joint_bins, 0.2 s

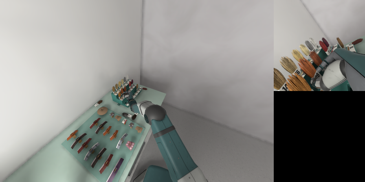R joints -51 64 76 -42 83, 542 650 89, 3 98 -19, 100 -3 0, 10, tips 15 29 124, 16 65 125, 7 44 67. Torso joints 478. Base. Head 28 42. Camera 14 213 727, 66 35 -67, 47 -88 0

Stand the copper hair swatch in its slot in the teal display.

128 129 127 127 128 0 128 128 128 128 128 128 128 128 128 128 128 128 128 128 128
